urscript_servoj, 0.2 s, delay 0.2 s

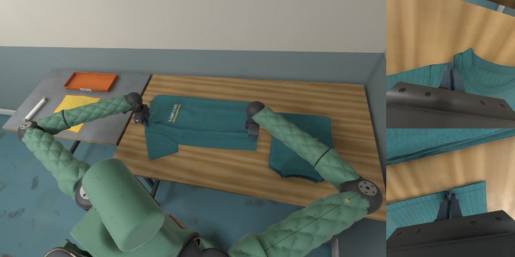R joints 84 36 -90 105 84 -88 -39, 741 -70 15, 0 1 -100, -95 -32 0, 5. L joints 91 89 -99 125 85 -83 -35, 542 519 14, 0 0 -100, 95 32 0, 5. Torso joints 548. Base. Camera 71 -327 1078, 43 43 -80, 54 -83 -16
servoj([1.4603, 0.6249, -1.5627, 1.8404, 1.4693, -1.5324, -0.6782]) # right
rq_move(243) # right
servoj([1.5844, 1.5550, -1.7350, 2.1902, 1.4752, -1.4408, -0.6067]) # left
rq_move(244) # left
set_torso([0.548])
set_base([0.000, 0.000, 0.0000])

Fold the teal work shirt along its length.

servoj([1.4582, 0.6249, -1.5638, 1.8408, 1.4676, -1.5304, -0.6777]) # right
rq_move(245) # right
servoj([1.5818, 1.5517, -1.7371, 2.1869, 1.4764, -1.4448, -0.5982]) # left
rq_move(255) # left
set_base([0.000, 0.000, -0.0005])
